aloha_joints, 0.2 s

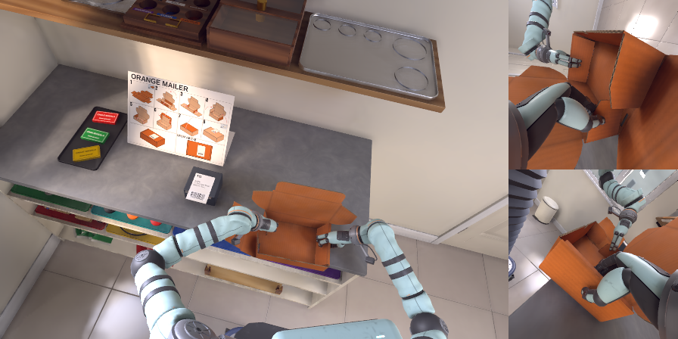R joints 43 34 -34 84 114 -86 -35, 474 -95 906, -1 16 -99, -5 99 16, 18, tips 14 27 102, 18 57 104, 4 59 103. L joints 39 48 -44 106 75 -56 -32, 497 126 917, 51 3 -86, -4 100 1, 0, tips 14 -30 105, 17 -43 106, 5 -42 103. Torso joints 304. Base. Camera 33 168 1967, 54 5 -84, 22 -97 9
[0.679, 0.844, -0.767, 1.850, 1.314, -0.984, -0.555, 0.00, 0.014, -0.030, 0.105, 0.017, -0.043, 0.106, 0.005, -0.042, 0.103, 0.743, 0.601, -0.595, 1.460, 1.984, -1.507, -0.610, 0.23, 0.014, 0.027, 0.102, 0.018, 0.057, 0.104, 0.004, 0.059, 0.103, 0.304, 0.000, 0.000, 0.000]

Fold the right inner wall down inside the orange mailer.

[0.682, 0.842, -0.770, 1.841, 1.325, -0.983, -0.565, 0.03, 0.013, -0.030, 0.104, 0.017, -0.046, 0.106, 0.006, -0.046, 0.104, 0.764, 0.600, -0.634, 1.458, 1.930, -1.513, -0.572, 0.21, 0.014, 0.027, 0.103, 0.018, 0.056, 0.104, 0.003, 0.060, 0.104, 0.304, 0.000, 0.000, 0.000]
